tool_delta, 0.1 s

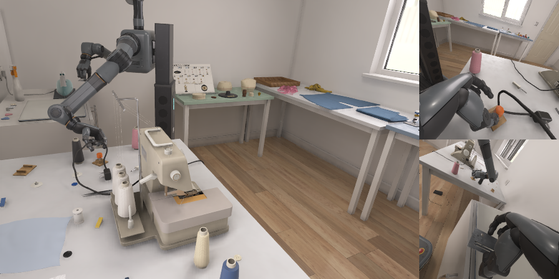R -767 363 1739, 1 100 0, -4 0 -100, 23, tips 17 19 108, 26 72 109, 6 44 70, -13 41 62. L -456 509 1068, 45 68 -58, -69 -15 -71, 19, tips 16 -22 123, 26 -71 125, 6 -44 75, -13 -40 67. Base. Camera 1312, 2 38 92, 100 -6 0

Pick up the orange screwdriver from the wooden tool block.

R500500500500500500485t501504499i500497499m500500500r500500500 L499502504500500500498t501498500i500502500m500501500r500501500 B500500500
